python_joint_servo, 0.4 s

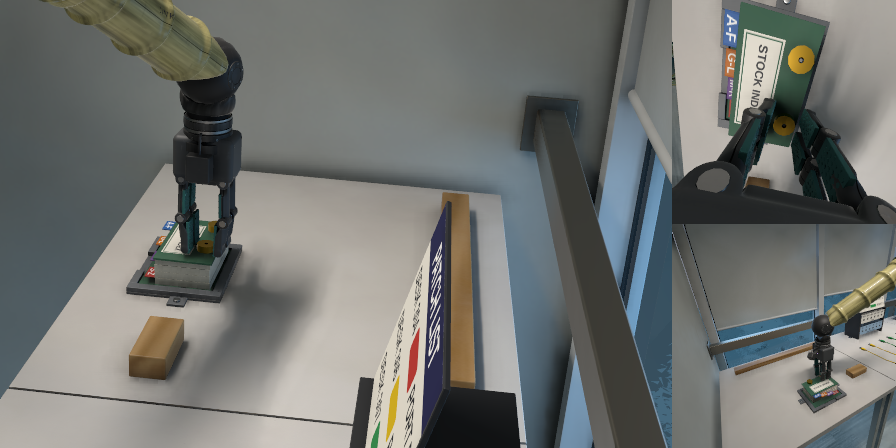R joints 145 33 39 126 -58 -58 163, 572 -138 75, 0 -1 -100, 98 -18 1, 31. Torso joints 447. Base. Camera 699 -1526 698, 3 92 -39, 100 -1 6
arm.servo_j([2.534, 0.584, 0.678, 2.199, -1.007, -1.017, 2.839])
arm.gripper.move(0.031)
torso.move(0.447)
base.move(0.000, 0.000, 0.000)

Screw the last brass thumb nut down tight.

arm.servo_j([2.467, 0.642, 0.765, 2.197, -1.063, -1.095, 2.378])
